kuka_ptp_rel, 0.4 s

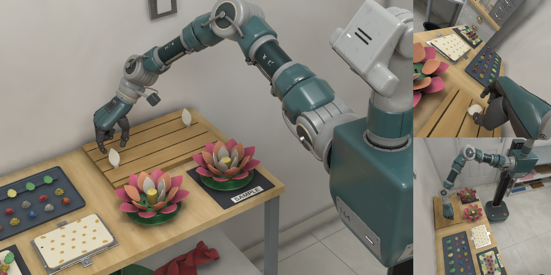R joints -12 113 -43 70 10 37 90, 392 -666 89, 3 -6 -100, 99 14 2, 23, tips 14 21 124, 15 73 125, 6 44 74, -10 41 65, -21 39 60. Torso joints 663. Base. Camera 659 681 1035, -30 -76 -57, -91 40 -5

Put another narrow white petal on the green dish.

PTP_REL {A1 -3.06, A2 -3.73, A3 3.63, A4 -4.50, A5 -1.50, A6 1.88, A7 -0.55}
GRIP(22.7)
